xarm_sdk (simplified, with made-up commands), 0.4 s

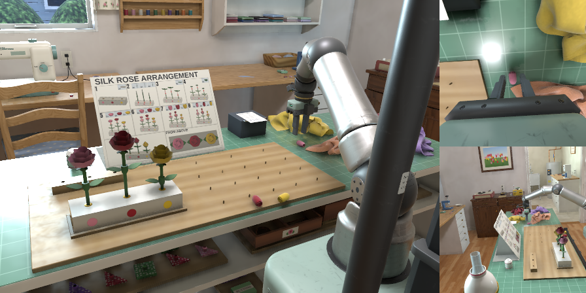R 643 -295 57, 0 0 -100, 3 -100 0, 31. Camera -359 564 526, 82 -43 -39, -45 -89 3
arm.set_servo_cartesian([642.8, -295.3, 56.8, 179.9, -0.2, 1.6])
arm.set_gripper_position(238)

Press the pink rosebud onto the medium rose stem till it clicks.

arm.set_servo_cartesian([643.7, -293.4, 16.6, 179.9, -0.1, 2.0])
